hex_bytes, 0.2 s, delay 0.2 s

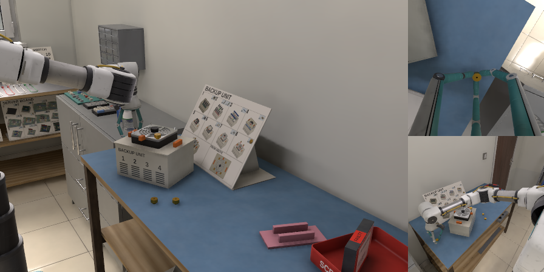R -293 604 1573, 0 100 0, -46 0 89, 15, tips 0 -12 198, 14 8 198, -12 7 199. Base. Camera 1463, 0 35 94, 100 -1 0

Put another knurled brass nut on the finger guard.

80075D6A48108155A1FF2800800800800800800800800800800800800
